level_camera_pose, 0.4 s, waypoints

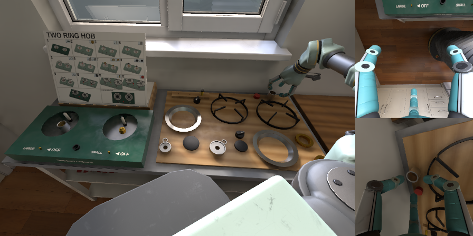R 498 474 608, 1 94 34, -67 26 -69, 48, tips 0 -32 147, 28 16 147, -28 16 146. L -504 272 120, 0 100 0, 90 0 43, 142, tips 0 82 147, 71 -41 147, -71 -41 147. Base. Head -25 49. Camera 559, 0 75 66, 100 0 0
R624618402501594534433526431048t500500500i500500500m500500500 L374568280500600500590500543142t500500500i500500500m500500500 B500500500 E500500

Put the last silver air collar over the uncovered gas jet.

R625628406502594534433527431047m501500500
